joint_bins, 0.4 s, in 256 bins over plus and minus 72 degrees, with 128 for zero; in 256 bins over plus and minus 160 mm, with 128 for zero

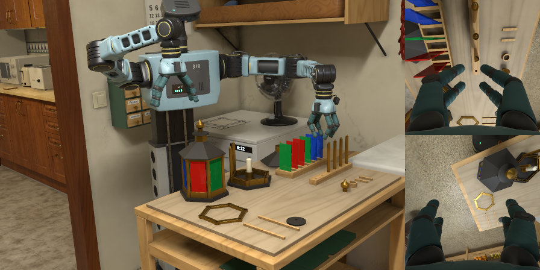R joints 117 39 -97 78 -72 104 130, 524 -218 374, 0 0 -100, 0 100 0, 112, tips 19 -66 131, 19 66 131, -19 66 131, -19 -66 131. L joints 86 51 -85 73 -92 91 38, 558 341 184, -1 -1 -100, 96 27 -1, 26, tips 19 21 131, 19 -21 131, -19 -21 131, -19 21 131. Torso joints 755. Base. Camera 1912 -742 616, -89 39 -24, 42 91 -6

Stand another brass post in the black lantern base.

128 128 128 128 128 128 128 255 128 128 128 128 128 128 128 128 128 128 128 128 126 128 128 126 128 126 129 59 128 128 128 128 128 128 128 128 128 128 128 128 128 128 128 128
